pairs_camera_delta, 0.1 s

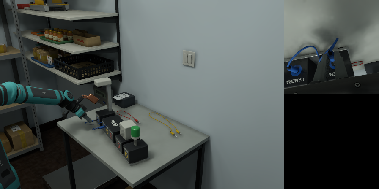R -334 163 1615, 54 62 56, -48 -32 82, 12. Base. Camera 816, -2 -92 -38

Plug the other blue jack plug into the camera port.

position x=+11 y=-2 z=+5 rotation rx=+0.0 ry=+0.0 rz=-0.1 grip=-12 | base forward=+0 left=+0 turn_left=+0.0
